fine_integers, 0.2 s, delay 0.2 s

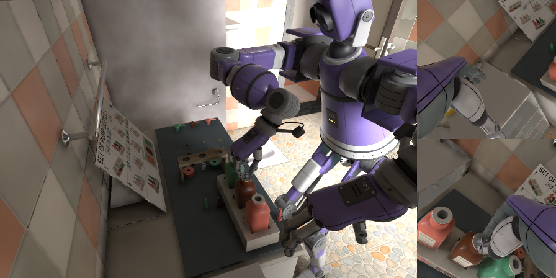R 453 90 995, -2 -2 -100, 100 -9 -2, 4, tips 16 32 124, 16 59 125, 6 45 63, -10 43 55. L 492 393 1124, 0 0 -100, -89 46 0, 96, tips 15 12 123, 21 -106 124, 4 -106 125, -13 -107 122. Base. Camera 744 548 1497, -30 -76 -57, -92 40 -5
45271,9023,99533,23215,21145,-374,444,1551,3244,12417,1571,5868,12534,637,4508,6270,-1012,4344,5546,49181,39337,112352,16308,-26850,-56,9600,1504,1198,12309,2109,-10565,12424,398,-10618,12530,-1253,-10690,12154,0,0,0

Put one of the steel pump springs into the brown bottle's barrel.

45286,9001,99538,23217,21144,-374,619,1548,3099,12421,1568,6046,12541,632,4506,6256,-1010,4347,5538,49180,39338,112350,16308,-26849,-56,9600,1501,1197,12309,2111,-10564,12424,396,-10617,12531,-1256,-10692,12153,-15,-8,0
